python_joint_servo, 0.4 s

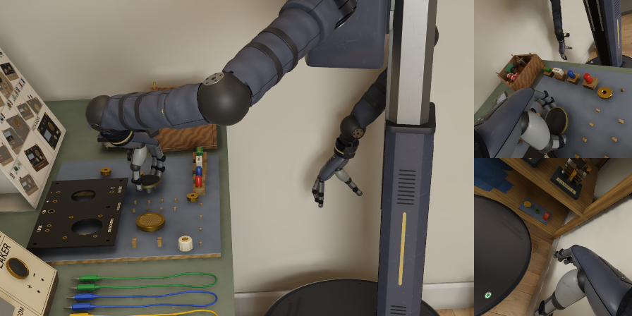R joints -44 21 -14 86 -5 -22 25, 70 -264 533, -33 -3 -94, 94 7 -33, 96, tips 15 -12 123, 21 106 124, 4 106 125, -13 107 122, -28 104 102. L joints 53 61 -71 87 112 -72 -92, 447 298 859, -1 0 -100, 27 96 0, 51, tips 15 -13 125, 24 -79 125, 6 -79 125, -10 -40 65, -21 -39 58. Torso joints 742. Base. Camera -96 1771 1658, 20 -88 -44, -98 -21 -4
right.servo_j([-0.766, 0.366, -0.251, 1.501, -0.080, -0.387, 0.436])
right.gripper.move(0.096)
right.move_thumb(0.015, -0.012, 0.123)
right.move_index(0.021, 0.106, 0.124)
right.move_middle(0.004, 0.106, 0.125)
right.move_ring(-0.013, 0.107, 0.122)
right.move_little(-0.028, 0.104, 0.102)
left.servo_j([0.922, 1.065, -1.248, 1.517, 1.953, -1.265, -1.600])
left.gripper.move(0.051)
left.move_thumb(0.015, -0.013, 0.125)
left.move_index(0.024, -0.079, 0.125)
left.move_middle(0.006, -0.079, 0.125)
left.move_ring(-0.010, -0.040, 0.065)
left.move_little(-0.021, -0.039, 0.058)
torso.move(0.742)
base.move(0.000, 0.000, 0.000)

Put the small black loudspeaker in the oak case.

right.servo_j([-0.766, 0.367, -0.252, 1.501, -0.080, -0.386, 0.436])
left.servo_j([0.958, 1.090, -1.224, 1.576, 1.958, -1.301, -1.538])
left.gripper.move(0.035)
left.move_thumb(0.016, -0.036, 0.120)
left.move_index(0.023, -0.067, 0.123)
left.move_middle(0.006, -0.066, 0.122)
left.move_ring(-0.010, -0.040, 0.061)
left.move_little(-0.021, -0.040, 0.055)
